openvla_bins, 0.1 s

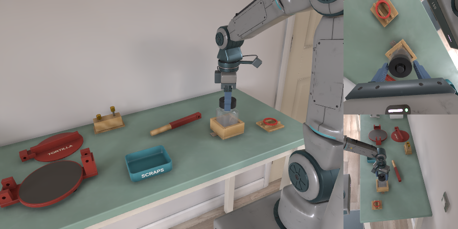R 197 -44 825, 8 86 49, -19 50 -84, 70. Camera 494, -8 -87 -48

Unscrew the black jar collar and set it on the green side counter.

128 128 128 131 165 149 162
